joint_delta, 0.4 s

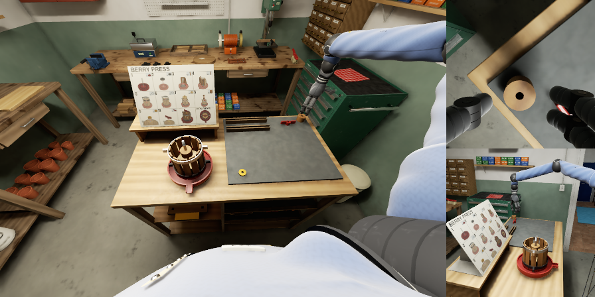R joints 112 54 -133 68 -71 21 -27, 831 -701 969, 0 1 -100, -65 76 1, 66, tips 0 -45 176, 15 43 178, -15 43 178. Torso joints 732. Base. Head -10 50. Camera 133 -24 1543, 63 -11 -77, -18 -98 -1

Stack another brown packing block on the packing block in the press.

R485503519491497485492501t500500500i500500500m500500500 B500500500
